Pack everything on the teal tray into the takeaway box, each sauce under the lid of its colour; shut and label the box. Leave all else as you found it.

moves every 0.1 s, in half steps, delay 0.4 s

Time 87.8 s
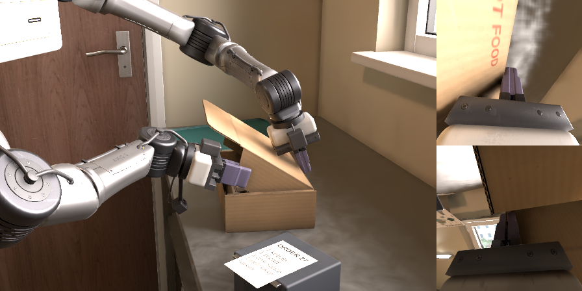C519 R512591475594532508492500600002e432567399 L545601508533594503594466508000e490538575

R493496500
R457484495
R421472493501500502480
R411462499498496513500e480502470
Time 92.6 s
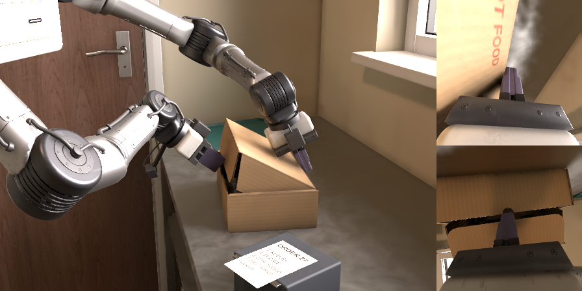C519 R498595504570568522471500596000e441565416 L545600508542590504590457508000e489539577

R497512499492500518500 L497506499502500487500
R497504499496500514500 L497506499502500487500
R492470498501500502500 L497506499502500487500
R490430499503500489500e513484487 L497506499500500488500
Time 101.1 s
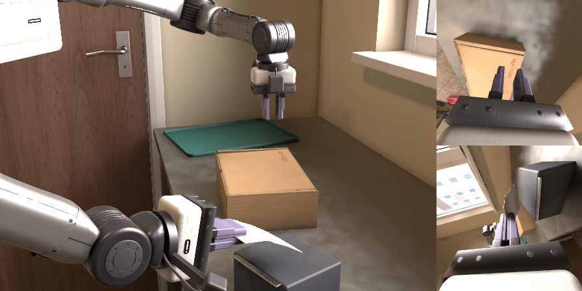C519 R504581404580521556483598488000e411522346 L530579537500600500600500508020e481522602

hold
R503498545503506493500
R507494591507514489500e496574525
R505496611509516488500e515576537
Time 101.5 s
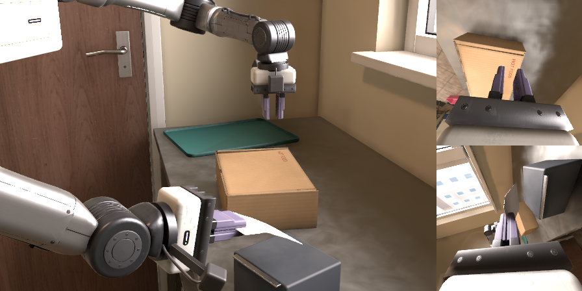C519 R504580404580521556483598488000e410521346 L530579537500600500600500508020e481522602

R507494610506516487500e532560542
R507494605506516487500e545552548
R506494604506516487500e549552555
R505496606506516487500e549556564
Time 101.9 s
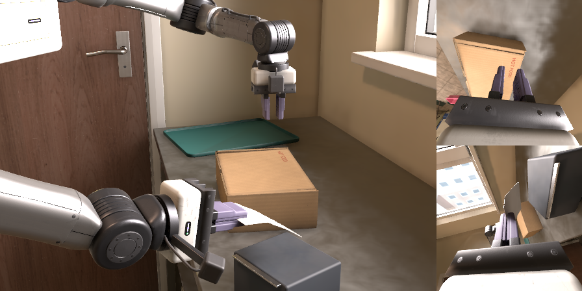C519 R505579413583516553486599491000e410529348 L530579536500600500600500508020e481522602

R506494608507516489500e547556572
R507494605505516497500e549548575
R507498605501516506500e552538581
R507500605496514514500e556530583
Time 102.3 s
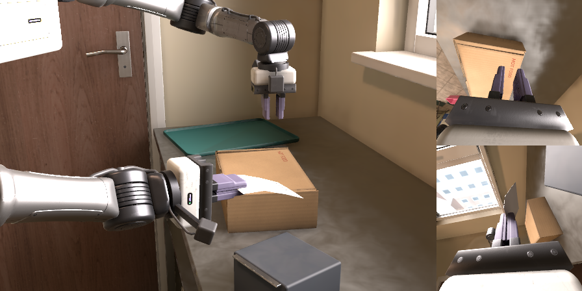C519 R507578437590505543496600498000e419542359 L530579537500600500600500508020e481522602

R505502606493514520500e556524590
R504502605493516523500e554520598
R504500605495516524500e549518606
R504502605495516524500e543516612
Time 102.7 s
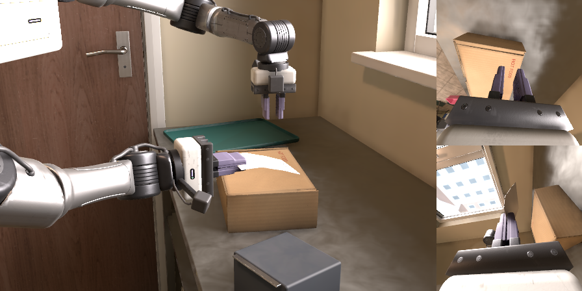C519 R509577460595502532498600501000e430553376 L530579537500600500600500508020e481522602

R503504603494514522500e536512616
R503512591495512519500e522510608
R503524572496512516500e510510592
R500538539
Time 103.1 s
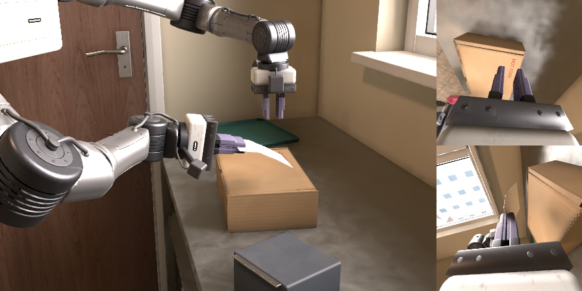C519 R510577484596518520482598498000e442557397 L530579537500600500600500508020e481522602

R495546512499502503500
R492544498
R492536498
R492534498
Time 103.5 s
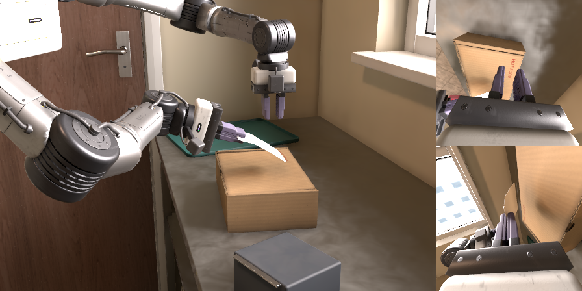C519 R511580504594533509467594497000e448560420 L530579537500600500600500508020e481522602

R493532500
R495522499
hold
hold
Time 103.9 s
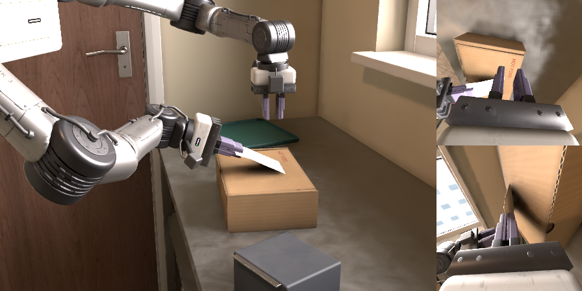C519 R510589505594534508466594497000e445563423 L530579537500600500600500508020e481522602

hold
hold
L500518465
L499534428e532524448
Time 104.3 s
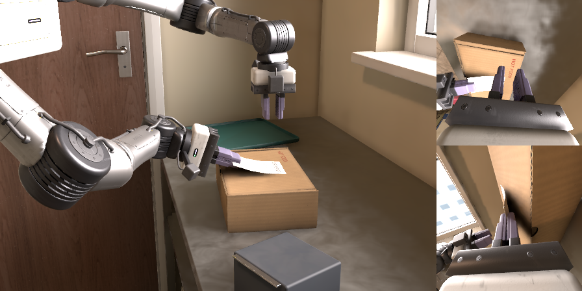C519 R509594505594534508466594497000e443565424 L530579537500600500600500508020e481522602

L498540410500498500500
L499538412
L498540418
L498540422
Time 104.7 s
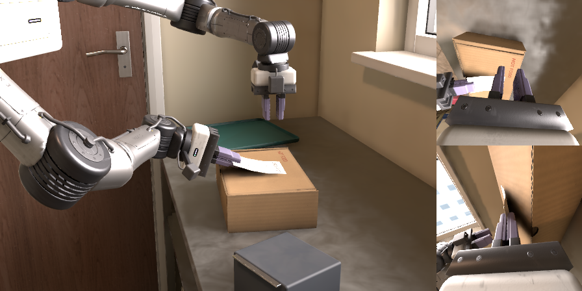C519 R509594505594534508466594497000e443565424 L530580534500600500600500508020e482524600

L499538443
L499534470
L499532491
R499500503500500500514 L500528500
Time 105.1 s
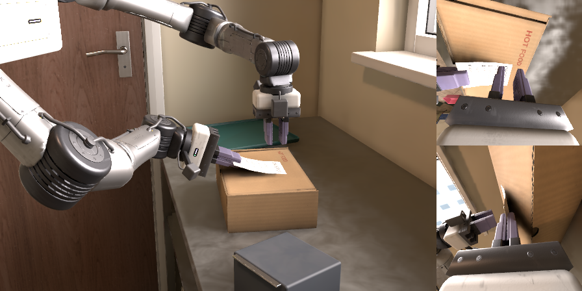C519 R509594505594534508466594497000e443565424 L529589515500600500600500509020e489531585

L500518500
hold
hold
hold
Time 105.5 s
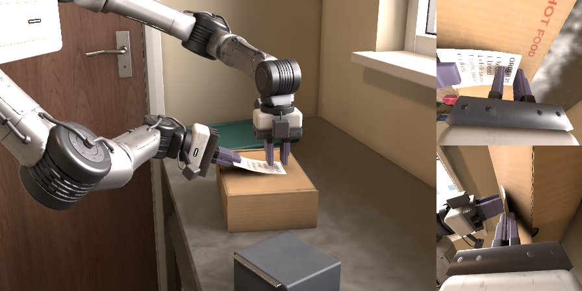C519 R509594505594534508466594497000e443565424 L529597507500600500600500509020e491536577

hold
R497498499
R482494497
R464490494500500500540e494502485
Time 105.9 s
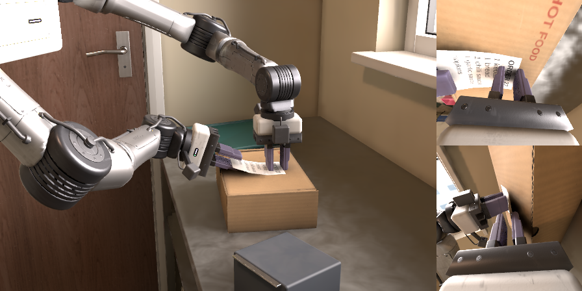C519 R509594505594534508466594497014e443565424 L529599507500600500600500509020e490537577

R452482486500500500540
R452472477500500500540 L497498499500500500516
R451460464500500500540 L492484498
R449450453500500500539 L483470499
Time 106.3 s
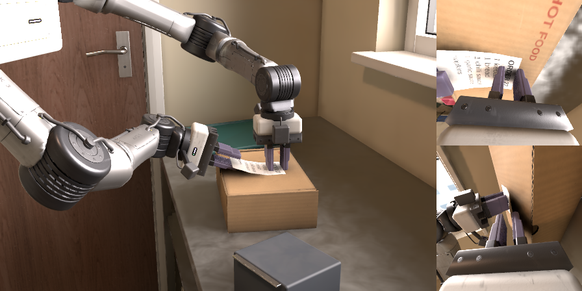C519 R507593505594534508466594497014e442566423 L529599507500600500600500509020e490537577

R450444446e493492441 L466476497
R453446449e494490447 L449492496
R470468469 L446506495
L456514496
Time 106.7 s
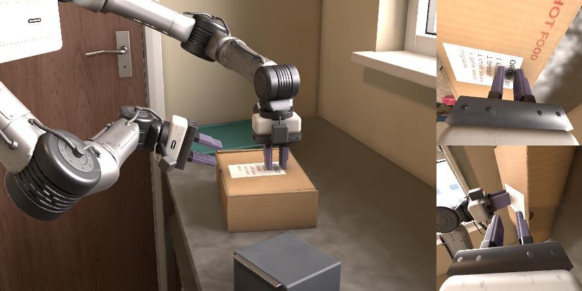C519 R496587500594534509466594497031e440566415 L528598507500600500600500509025e490536577

L472524500
R503500501 L487528501
L495518499
L499500498
